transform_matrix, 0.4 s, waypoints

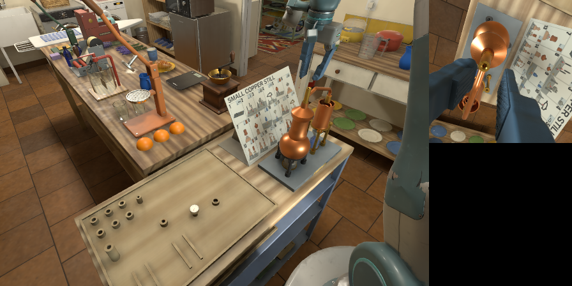R 415 -461 412, 3 -1 -100, 100 -4 3, 28. Base. Camera 148 234 738, 52 -55 -66, -74 -67 -3
matrix: 0.038 0.999 0.026 0.415 0.999 -0.038 -0.013 -0.461 -0.012 0.027 -1.000 0.412; gripper: 0.028
base: 0.000 0.000 0.000

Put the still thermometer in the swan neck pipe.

matrix: -0.157 0.987 0.017 0.455 0.988 0.157 0.007 -0.326 0.004 0.017 -1.000 0.363; gripper: 0.045
